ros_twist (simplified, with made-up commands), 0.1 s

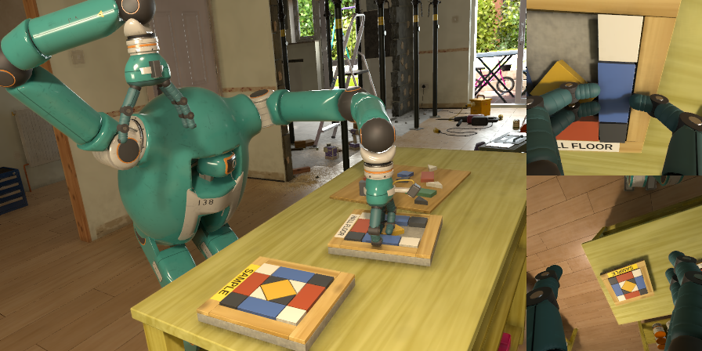R 357 -257 326, 0 0 -100, 0 100 0, 126, tips 0 -75 146, 12 74 147, -12 74 147. L 638 92 29, 1 1 -100, 39 -92 0, 31, tips 0 25 130, 12 -23 131, -12 -23 131. Base. Camera 1192 -651 468, -76 59 -28, 64 76 -10

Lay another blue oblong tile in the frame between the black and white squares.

right_twist: {linear: {x: 0.000, y: 0.000, z: 0.000}, angular: {x: 0.00, y: 0.00, z: 0.00}}
right_gripper: {position: 0.126}
right_thumb: {thumb_x: 0.000, thumb_y: 0.000, thumb_z: 0.000}
right_index: {index_x: 0.000, index_y: 0.000, index_z: 0.000}
right_middle: {middle_x: 0.000, middle_y: 0.000, middle_z: 0.000}
left_twist: {linear: {x: 0.000, y: 0.000, z: 0.031}, angular: {x: 0.00, y: 0.00, z: 0.00}}
left_gripper: {position: 0.038}
left_thumb: {thumb_x: 0.000, thumb_y: 0.010, thumb_z: -0.001}
left_index: {index_x: 0.000, index_y: -0.012, index_z: -0.001}
left_middle: {middle_x: 0.000, middle_y: -0.012, middle_z: -0.001}
cmd_vel: {linear: {x: 0.000, y: 0.000}, angular: {z: 0.00}}
